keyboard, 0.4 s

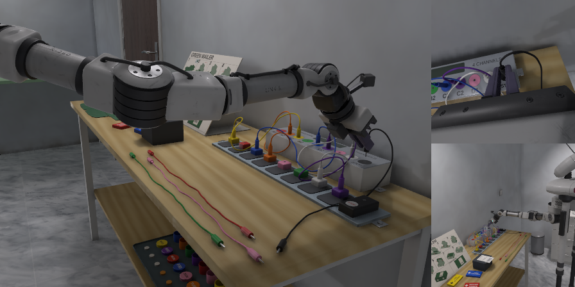R 347 259 840, 63 70 33, 48 -1 -88, 11. Base. Camera 368, 0 30 96, 100 0 0

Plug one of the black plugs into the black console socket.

> f5 x11
